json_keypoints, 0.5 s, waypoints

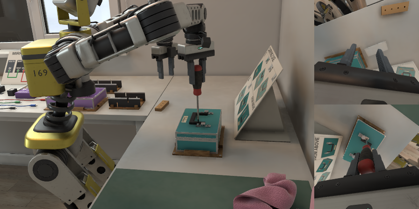R 428 -73 248, 1 -2 -100, -90 -44 0, 29. L 341 201 201, 0 0 -100, 71 71 0, 52. Base. Camera 281 -1114 552, 1 94 -34, 100 -3 -6
{"right": {"points": [427.0, -70.8, 368.4, 450.2, -62.0, 248.5, 406.1, -83.6, 248.4]}, "left": {"points": [340.8, 200.5, 321.0, 366.2, 226.3, 201.1, 315.3, 175.5, 200.9]}, "base": [0.0, 0.0, 0.000]}

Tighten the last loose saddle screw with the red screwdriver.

{"right": {"points": [424.5, -73.8, 370.5, 426.0, -63.5, 250.5, 427.1, -83.8, 250.5]}, "left": {"points": [340.7, 200.4, 321.3, 366.2, 226.3, 201.4, 315.3, 175.4, 201.2]}, "base": [-0.2, 0.0, 0.000]}
